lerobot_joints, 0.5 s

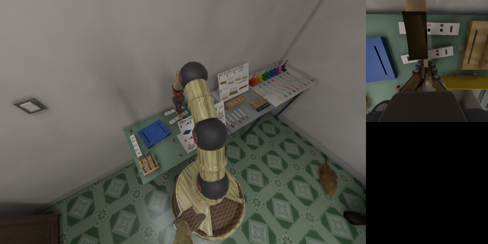R joints 21 33 26 79 0 40 -19, 634 -233 117, 0 0 -100, -3 -100 0, 5. Torso joints 249. Camera 38 147 970, 46 -33 -82, -58 -82 0
{"j1.pos": 21.1, "j2.pos": 33.4, "j3.pos": 26.5, "j4.pos": 79.1, "j5.pos": -0.1, "j6.pos": 40.4, "j7.pos": -19.1, "grip.pos": 4, "t1.pos": 248.8}

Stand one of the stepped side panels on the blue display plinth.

{"j1.pos": 9.9, "j2.pos": 28.0, "j3.pos": 29.2, "j4.pos": 85.5, "j5.pos": 0.8, "j6.pos": 36.8, "j7.pos": -10.4, "grip.pos": 0, "t1.pos": 248.8}
